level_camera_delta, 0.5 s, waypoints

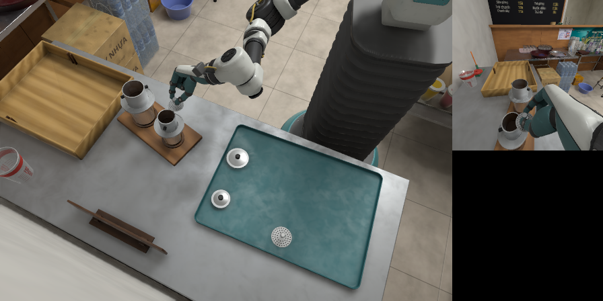R -148 736 546, -49 80 -34, -63 -6 77, 2, tips 15 35 124, 16 58 126, 7 45 63, -10 43 56, -22 42 50. Base. Camera 943, 0 89 45, 100 0 0

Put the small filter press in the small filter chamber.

R470516473499500499498t501513496i503486495m500500500r500500500l500500500 B500500500
